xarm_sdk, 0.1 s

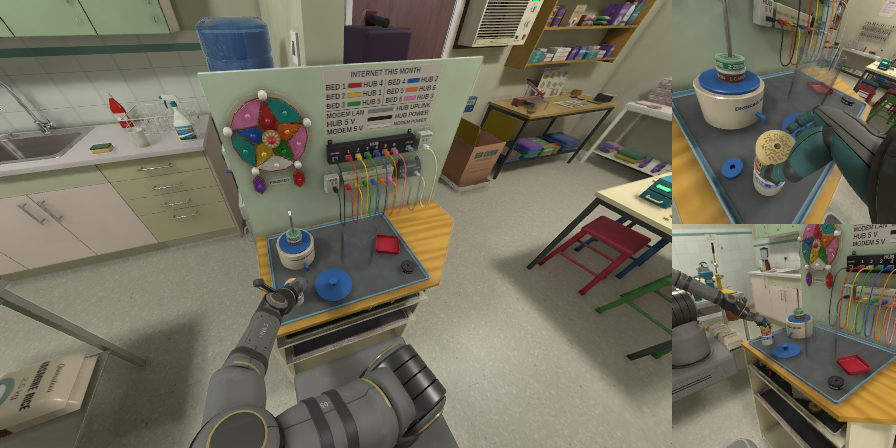R 435 147 97, 49 20 -85, 37 -93 0, 32, tips 13 9 104, 13 69 105, 6 37 53. Base. Head -18 44. Camera 17 134 765, 68 -22 -69, -31 -95 0
arm.set_servo_cartesian([435.5, 147.2, 97.4, -179.8, -32.2, 21.6])
arm.set_gripper_position(337)
arm.move_thumb(12.9, 8.7, 104.4)
arm.move_index(13.0, 69.3, 105.4)
arm.move_middle(5.7, 37.3, 52.9)
base.move(0.0, 0.0, 0.0)
head.move(-18.0, 44.0)

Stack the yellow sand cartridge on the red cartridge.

arm.set_servo_cartesian([435.8, 147.2, 94.7, -179.9, -32.3, 21.2])
arm.set_gripper_position(323)
arm.move_index(12.9, 69.4, 105.4)
arm.move_middle(5.7, 37.4, 52.9)
base.move(0.0, 0.1, 0.0)
head.move(-17.9, 44.0)
